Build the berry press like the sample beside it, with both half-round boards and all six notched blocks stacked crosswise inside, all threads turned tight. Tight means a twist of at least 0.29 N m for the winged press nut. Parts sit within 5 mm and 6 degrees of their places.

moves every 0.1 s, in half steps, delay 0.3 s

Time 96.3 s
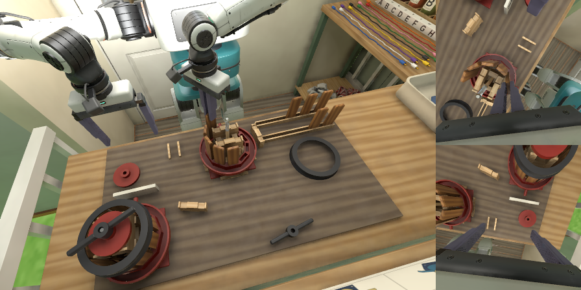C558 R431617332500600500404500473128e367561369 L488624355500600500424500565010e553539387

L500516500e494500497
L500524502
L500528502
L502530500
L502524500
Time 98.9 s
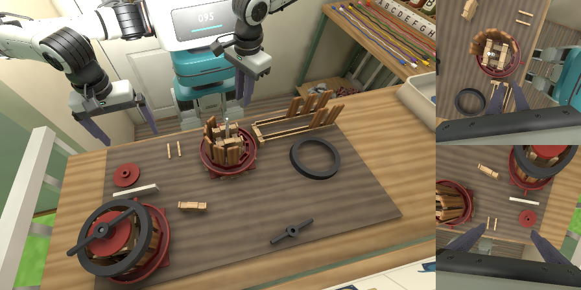C558 R431617332500600500404500473128e367560369 L518617365500600500441500581029e579536400

L626510546500528498500e579546605
L618512543502526498500e565554602
L606518538502522498500e548554592
L583532529502518498500
L556554522502512498500
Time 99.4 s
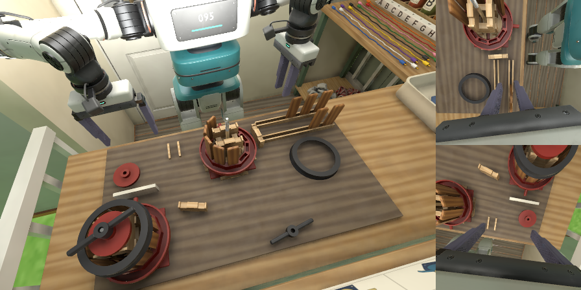C558 R431617332500600500404500473128e367560369 L551619378499600499464500593033e605548426

L533556512502508498500
L514536504
L502516500
hold
hold
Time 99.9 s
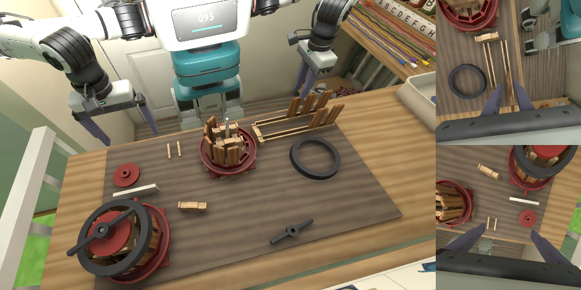C558 R431617332500600500404500473128e367561369 L568630384499600501477499597033e614561443

hold
L500512500498500500500
L500524500
L500536500
L500544500
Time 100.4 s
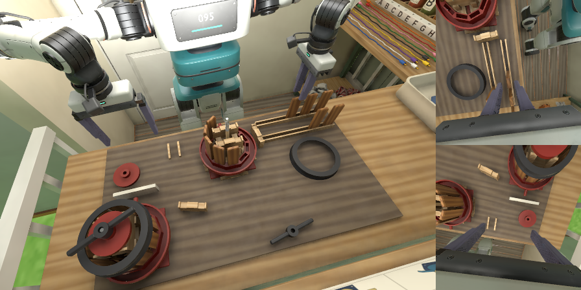C558 R431617332500600500404500473128e367560369 L567632384500600500477499597033e614562443

L498538500
L500524502500500500466
L500512500
L500504500
hold
